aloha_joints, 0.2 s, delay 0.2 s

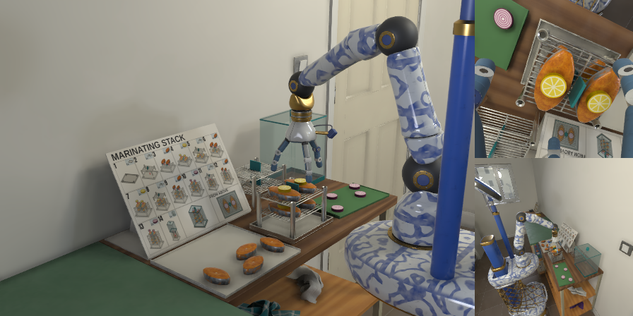R joints -17 10 -21 114 4 57 -88, 440 -11 167, -1 0 -100, 14 99 0, 142, tips 0 -81 147, 70 41 147, -70 41 147. Torso joints 501. Base. Camera -463 1278 704, 63 -71 -30, -75 -66 -1
[-0.304, 0.182, -0.369, 1.987, 0.077, 0.996, -1.533, 1.00, 0.000, -0.081, 0.147, 0.070, 0.041, 0.147, -0.070, 0.041, 0.147, 0.501, 0.000, 0.000, 0.000]

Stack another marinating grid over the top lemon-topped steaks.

[-0.295, 0.207, -0.368, 1.957, 0.086, 1.004, -1.549, 0.99, 0.000, -0.076, 0.147, 0.067, 0.039, 0.147, -0.066, 0.038, 0.147, 0.501, 0.000, 0.000, 0.000]
